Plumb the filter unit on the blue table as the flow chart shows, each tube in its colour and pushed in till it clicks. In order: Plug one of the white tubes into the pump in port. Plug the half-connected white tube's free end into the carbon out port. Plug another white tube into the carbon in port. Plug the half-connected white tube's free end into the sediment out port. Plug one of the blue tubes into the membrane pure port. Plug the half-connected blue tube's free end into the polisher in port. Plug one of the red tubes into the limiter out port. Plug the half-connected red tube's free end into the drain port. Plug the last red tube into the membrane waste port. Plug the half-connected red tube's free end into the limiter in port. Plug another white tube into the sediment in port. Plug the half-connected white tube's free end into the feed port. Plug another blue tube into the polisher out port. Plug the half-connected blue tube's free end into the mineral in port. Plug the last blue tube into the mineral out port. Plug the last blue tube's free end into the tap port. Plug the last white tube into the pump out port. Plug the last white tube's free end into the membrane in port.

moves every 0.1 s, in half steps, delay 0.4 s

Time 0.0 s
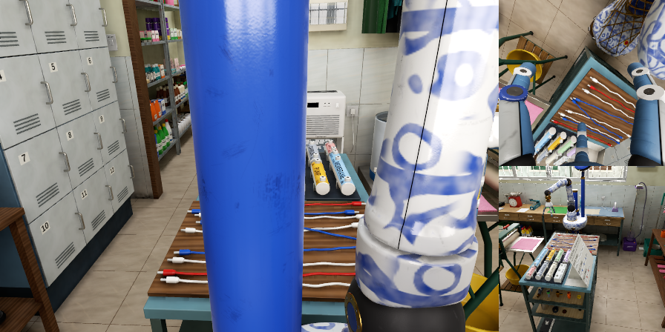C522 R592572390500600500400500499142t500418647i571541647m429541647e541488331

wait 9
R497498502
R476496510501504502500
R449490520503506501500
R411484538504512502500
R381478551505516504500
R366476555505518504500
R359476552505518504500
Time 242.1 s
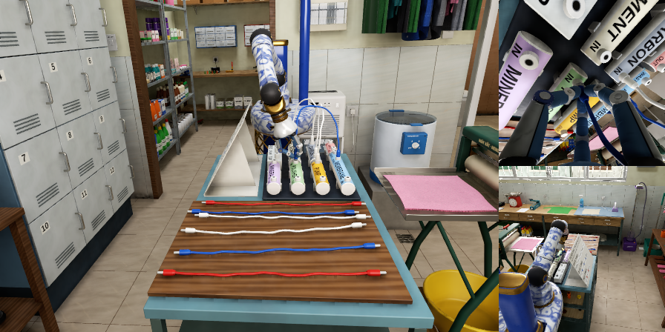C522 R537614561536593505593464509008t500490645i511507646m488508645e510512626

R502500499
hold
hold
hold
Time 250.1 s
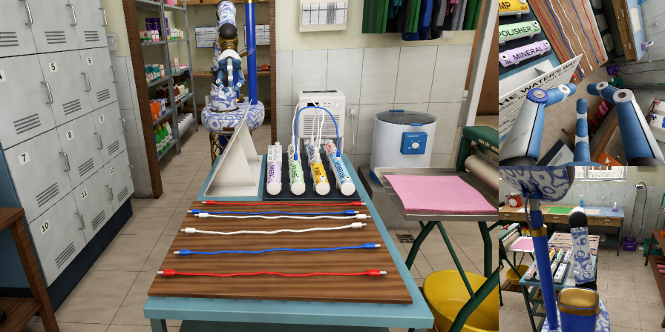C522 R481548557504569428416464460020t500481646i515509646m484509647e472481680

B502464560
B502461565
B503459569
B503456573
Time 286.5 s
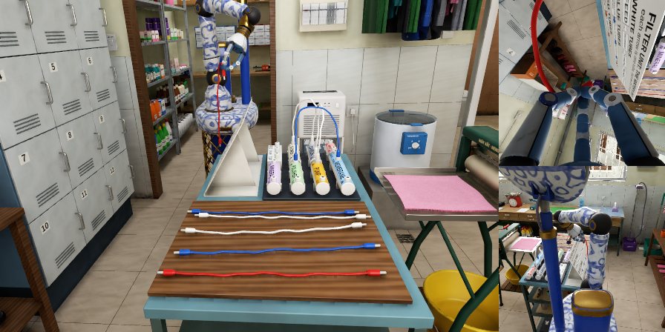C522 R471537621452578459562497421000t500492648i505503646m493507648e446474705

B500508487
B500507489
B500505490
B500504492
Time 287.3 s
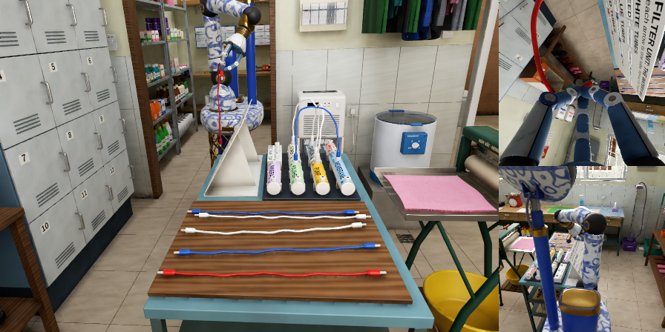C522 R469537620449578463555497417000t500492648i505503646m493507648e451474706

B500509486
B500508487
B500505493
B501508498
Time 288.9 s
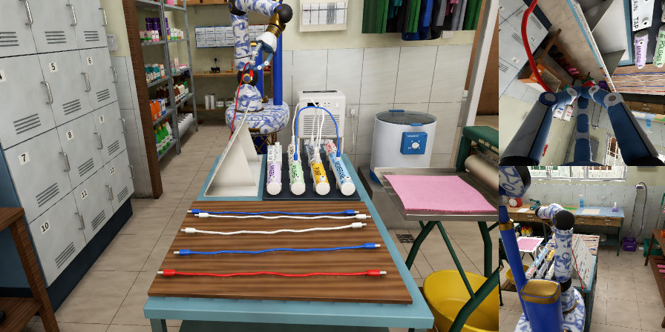C522 R503537610448578465552497415000t500492648i505503646m493507648e485474697

B502509500
hold
hold
hold
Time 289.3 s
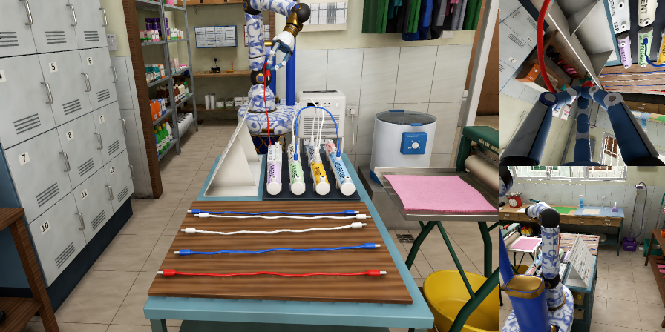C522 R518537606447578465552497415000t500492648i505503646m493507648e502474692

hold
hold
hold
hold
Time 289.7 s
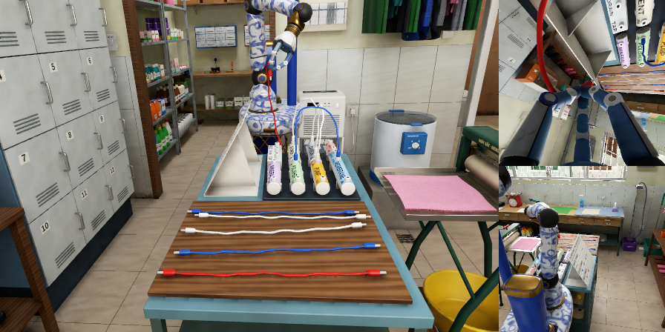C522 R519537605448578465552497415000t500492648i505503646m493507648e504474691

hold
hold
hold
hold
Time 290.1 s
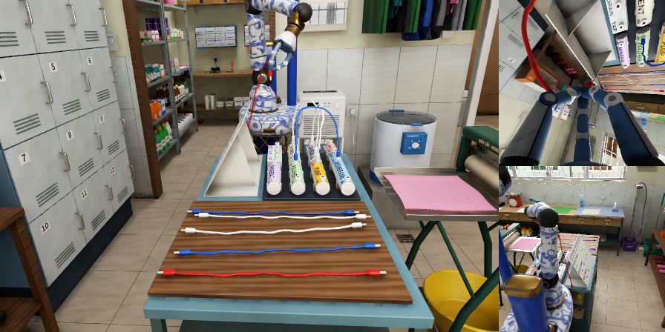C522 R519537605448578465552497415000t500492648i505503646m493507648e504474691

hold
hold
hold
hold
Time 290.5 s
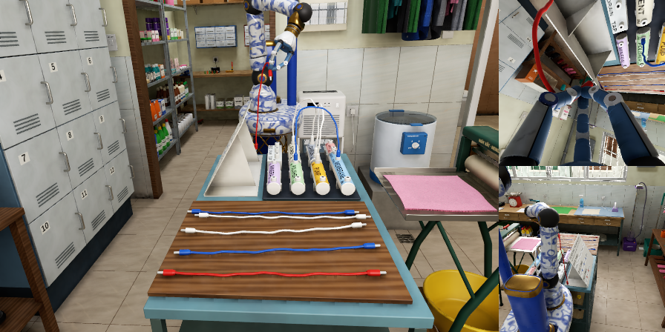C522 R519537605448578465552497415000t500492648i505503646m493507648e504474692

hold
hold
hold
hold
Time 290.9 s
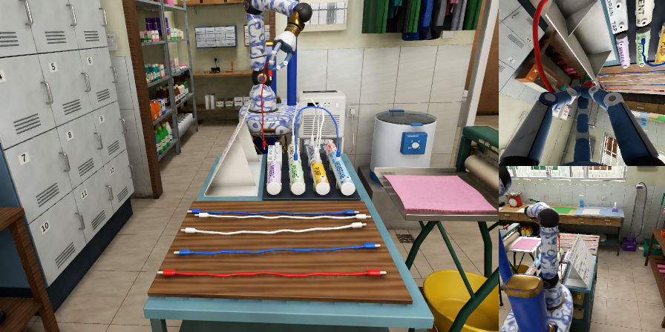C522 R519537605448578465552497415000t500492648i505503646m493506648e504474692

hold
hold
hold
hold
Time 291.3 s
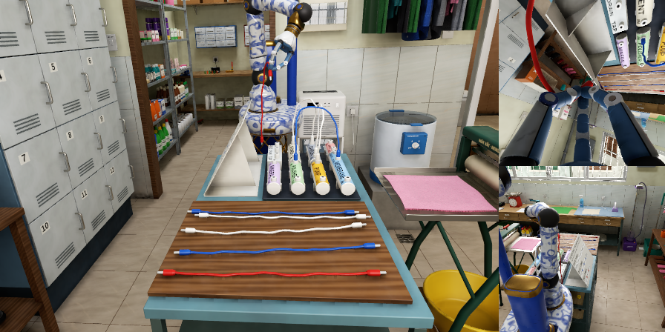C522 R519537605448578465552497415000t500492648i505503646m493506648e504474692

hold
hold
hold
hold
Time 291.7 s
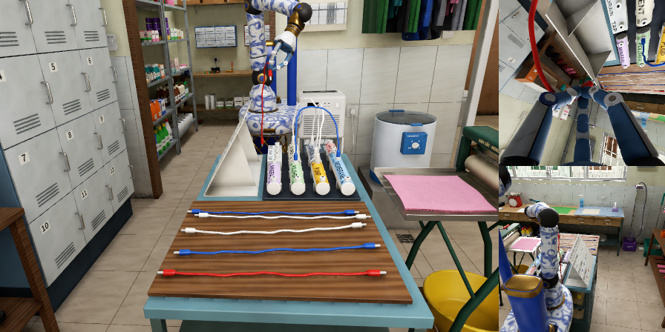C522 R519537605448578465552497415000t500492648i505503646m493506648e504474692

hold
hold
hold
hold
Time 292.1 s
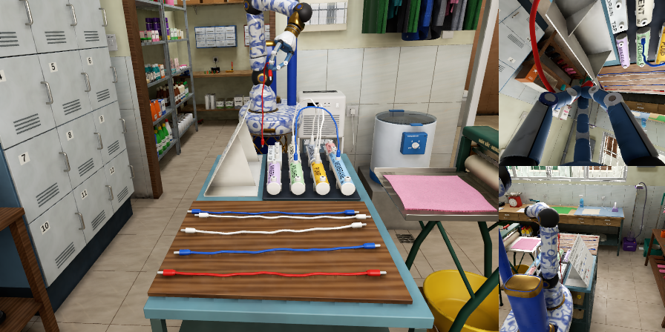C522 R519537605448578465552497415000t500492648i505503646m493506648e504474692

hold
hold
hold
hold
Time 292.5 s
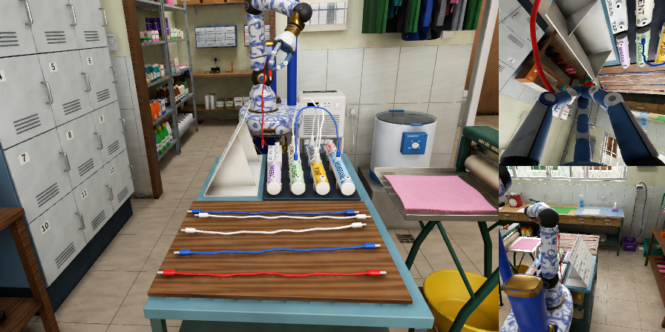C522 R519537605448578465552497415000t500492648i505503646m493506648e504474692

hold
hold
hold
hold
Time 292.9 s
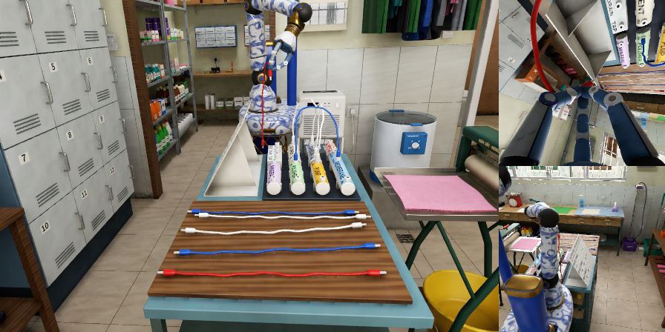C522 R519537605448578465552497415000t500492648i505503646m493506648e504474692

hold
hold
hold
hold
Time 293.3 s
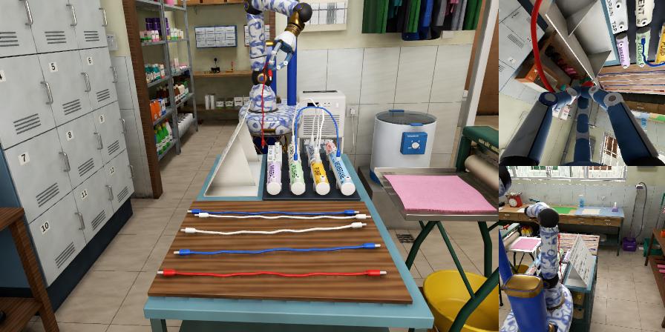C522 R519537605448578465552497415000t500492648i505503646m493506648e504474692

R515498503502500499500
R534498503504502500500
R560498504506502499500
R580496506508504498500
R590496508510504497500
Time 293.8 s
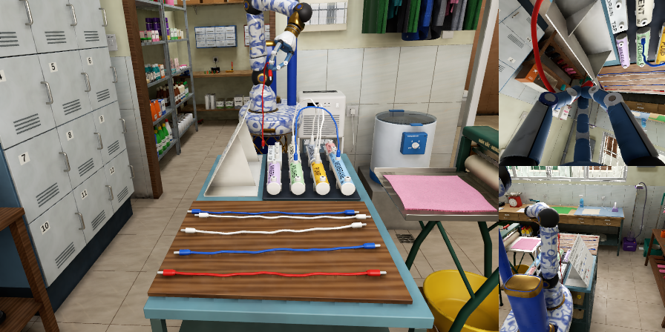C522 R519537605448578465552497415000t500492648i505503646m493506648e504474692

R593496508510504497500
R592496507510504497500
R592496507511504496500
R592498507511504496500e588528488
